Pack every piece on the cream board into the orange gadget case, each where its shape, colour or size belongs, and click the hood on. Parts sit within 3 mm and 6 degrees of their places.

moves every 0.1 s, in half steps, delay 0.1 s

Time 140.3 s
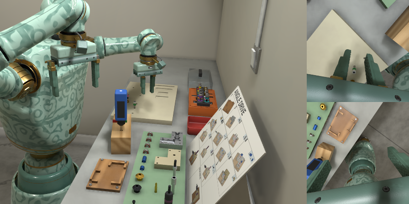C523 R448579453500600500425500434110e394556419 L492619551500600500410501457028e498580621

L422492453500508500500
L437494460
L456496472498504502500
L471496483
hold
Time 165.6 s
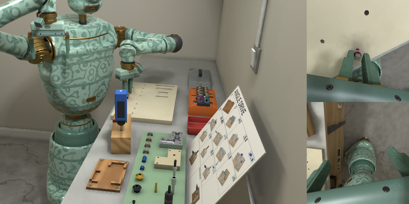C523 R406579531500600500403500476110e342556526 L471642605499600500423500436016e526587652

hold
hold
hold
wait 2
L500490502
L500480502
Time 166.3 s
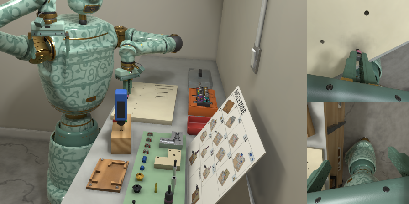C523 R406579531500600500403500476110e342556526 L471642605499600501423500436008e526586652

L498468500
L500458500
L512438499
L528426497e502450522
L555440493e509470537
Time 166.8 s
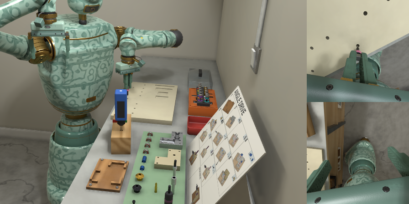C523 R406579531500600500403500476110e342556526 L473630604499600500423499436008e527576654

L581464489e514496545
L602480485e514510545
L610488484e512516541
L612490484
L614492484
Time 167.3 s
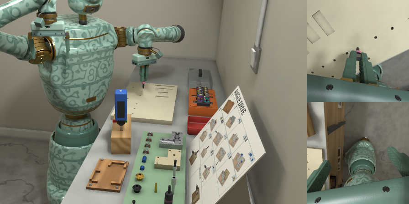C523 R406579531500600500403500476110e342557526 L496623601498600501423499436008e530578665

L616492484
L614492482
L614492482
L614492482
L614492484e498514480
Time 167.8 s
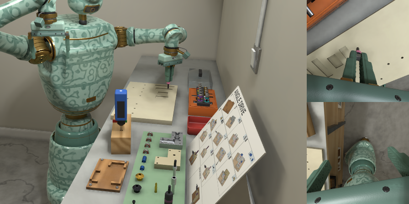C523 R406579531500600500403500476110e342557526 L526621597498600501423499436008e530580667

L614490482e495514467
L614492482
L610492482
L598498483
L584506486
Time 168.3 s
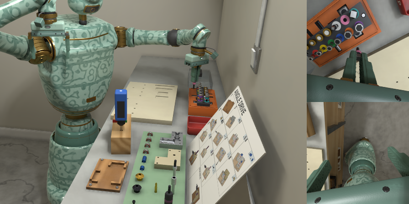C523 R406579531500600500403500476110e342557526 L556619594498600501423499436008e528581655

L555530491
L531548495
L512548497
L504534500
L500518500
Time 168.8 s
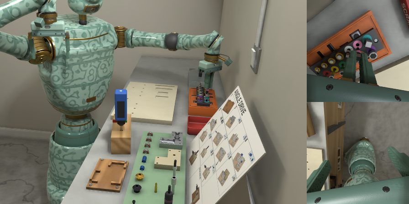C523 R406579531500600500403500476110e342557526 L566627592499600501423500436008e526586650

L498508500
L498502500
hold
hold
L500502500
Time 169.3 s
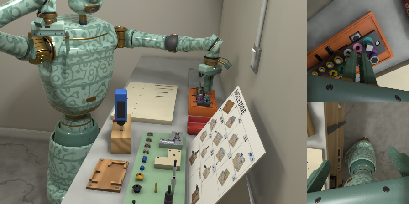C523 R406579531500600500403500476110e342557526 L566629592499600501423500436008e526586650

L500506500
L500508502
L500508502498500500500
L500512502
L498514500
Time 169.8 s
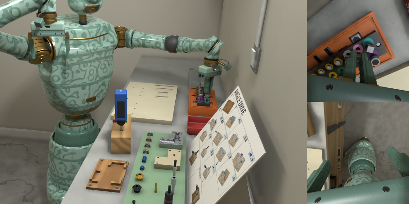C523 R406579531500600500403500476110e342557526 L566632592499600500423500436008e526588651

L498510500
L500504500
L500500502
hold
hold
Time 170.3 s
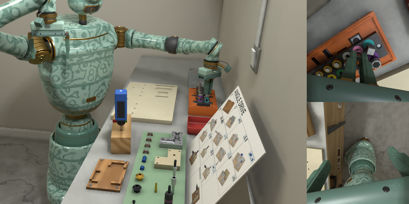C523 R406579531500600500403500476110e342557526 L566633592500600500423500436008e526589651

L500500500500500500510
L500500500500500500505
L498496502
L498484504
L499472508500502500500
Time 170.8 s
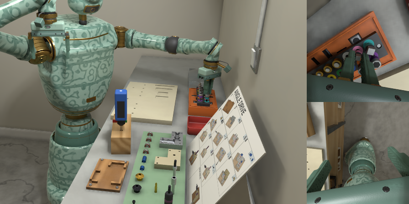C523 R406579531500600500403500476110e342557526 L566632592499600500423500436013e526588651

L501464528500506500500
L501464554500514500500
L503472583500522500500
L505484603500526500525
L504492613500528500500
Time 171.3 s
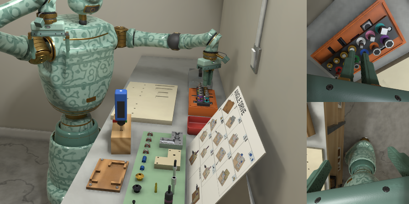C523 R406579531500600500403500476110e342557526 L567625608500600500415500448034e531587668

L503492617500530500500
L503492617500532500500
L503492619502532500500
L503492619502532502500
L503490619502532502500
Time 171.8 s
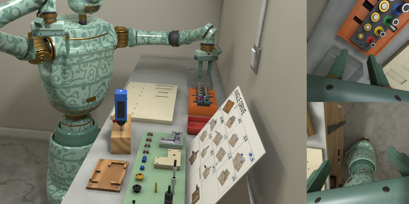C523 R406579531500600500403500476110e342557526 L567623638500600500404500473038e530589696

L503492617502530500500
L503492617502530500500
L504492615500530500500
L502494609500528500500
L502504593502524500500
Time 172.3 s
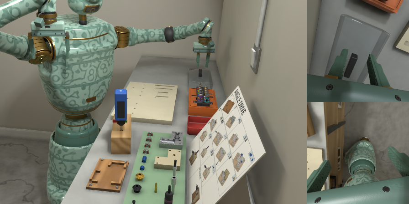C523 R406579531500600500403500476110e342557526 L568621667501600500400501500038e521588718

L502514570502520500500
L502522542
L500524520500504500500
L499518508
L500510502
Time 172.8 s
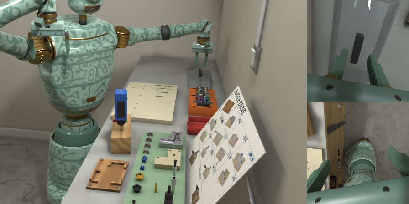C523 R406579531500600500403500476110e342557526 L568626678500600500400500509038e517588726

hold
hold
hold
L497498490500500500489
L494498473
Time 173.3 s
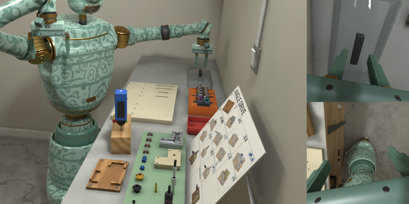C523 R406579531500600500403500476110e342557526 L568626677500600500400500509027e517588725

L491500443
L488500417
L485498396
L484496388
L484498388
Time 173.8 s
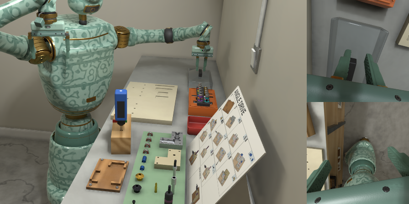C523 R406579531500600500403500476110e342557526 L565626655500600500400500509027e525591711

L484498386
L484498386
L484498388
L484498392500500500500
L485498398
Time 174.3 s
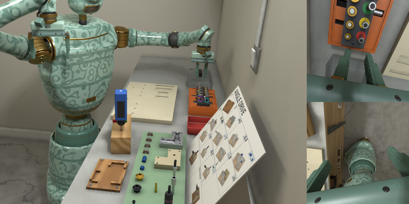C523 R406579531500600500403500476110e342557526 L562626628500600500400500509027e531591692

L488500413
L490502433
L496510459
L498514482
L499512494
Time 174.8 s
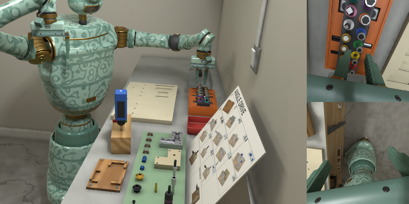C523 R406579531500600500403500476110e342557526 L560628610500600501400500509027e531591673

L500506500
hold
L500500502
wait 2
L500510500
L500522500
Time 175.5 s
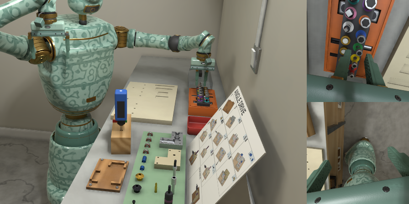C523 R406579531500600500403500476110e342557526 L560629610500600500400500509027e531592673

L500526500
L500522502
L498512502
L498506500
L500502500
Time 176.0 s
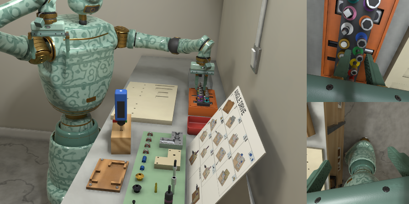C523 R406579531500600500403500476110e342557526 L560634610500600500400500509027e531595674

hold
hold
L498498502500500500473
hold
L500498500
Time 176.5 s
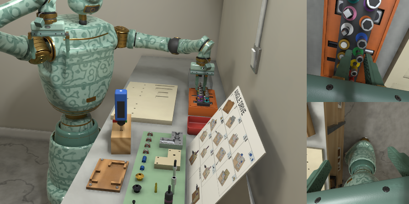C523 R406579531500600500403500476110e342557526 L560635610500600500400500509012e531595674

hold
hold
hold
L500498502498500500500
L500498502494500501500
L500500502490500501500
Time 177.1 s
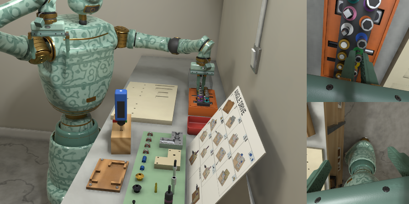C523 R406579531500600500403500476110e342557526 L560635610500600500400500509011e531596675

L498500502490500501500
L498500502492500501500
hold
L500498502498500500500
L498498502498500500512
